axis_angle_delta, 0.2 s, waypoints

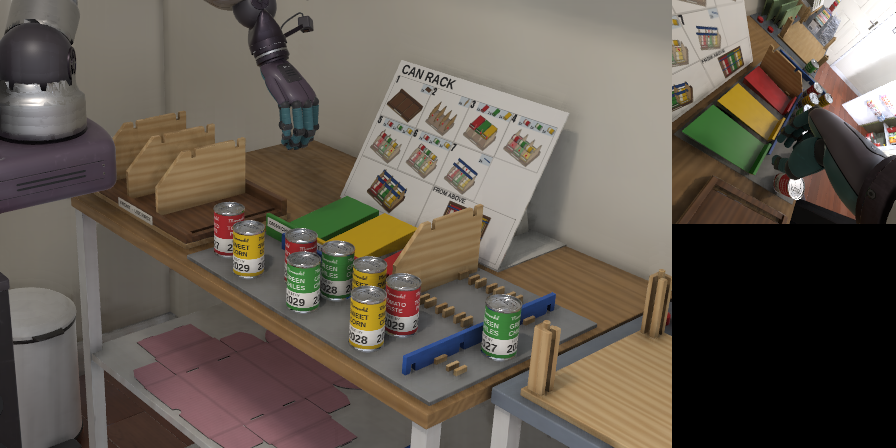R 515 -41 1021, 0 11 -99, 10 -99 -11, 20, tips 15 29 125, 21 64 125, 4 64 125, -13 64 121, -27 67 109. Base. Camera -618 -1530 1662, 59 71 -39, 78 -63 4

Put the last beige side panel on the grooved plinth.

position: 1.8 -6.4 0.0; rotation: 0.34 -0.20 -0.92 1.0; gripper: 2.0; thumb: 0.0 0.0 0.0; ring: 0.0 0.0 0.0; little: -0.1 0.0 0.0
base: 0.0 0.0 0.0
